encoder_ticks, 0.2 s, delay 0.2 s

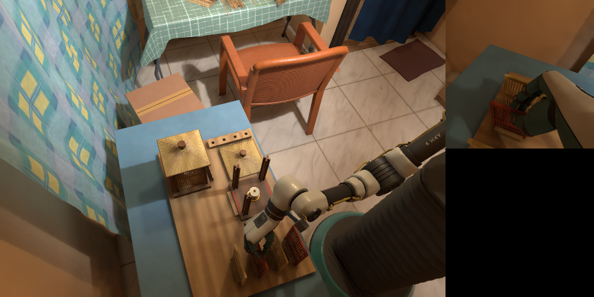R joints 37 0 73 17 -69 15, 650 -156 182, 5 43 -90, 99 -12 0, 3, tips 15 35 124, 24 53 125, 6 54 125, -10 40 65, -21 39 59. Torso joints 431. Base. Camera 844 -23 1100, -23 -47 -85, -91 42 1
2465,2046,2883,2241,1264,2221,3,15,35,124,24,53,125,6,54,125,-10,40,65,-21,39,59,431,0,0,2048

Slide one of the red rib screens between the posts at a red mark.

2466,2045,2889,2239,1258,2223,0,16,43,121,23,49,124,6,52,124,-10,40,61,-20,39,55,431,0,0,2048
